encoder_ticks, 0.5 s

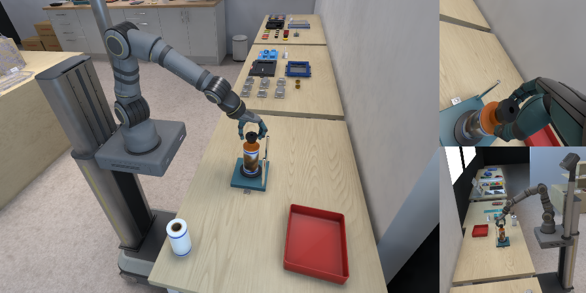R joints 30 8 22 113 27 30 -48, 502 -11 191, -1 0 -100, 95 33 -1, 46, tips 12 10 104, 17 68 105, 4 68 105. Torso joints 579. Base. Camera 591 -702 708, -22 75 -63, 97 23 -6
2391,2138,2298,3329,2360,2392,1498,46,12,10,104,17,68,105,4,68,105,579,0,0,2048

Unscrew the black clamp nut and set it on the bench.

2129,2110,2172,3357,1654,2395,2644,46,12,10,104,18,69,105,4,68,105,579,0,0,2048
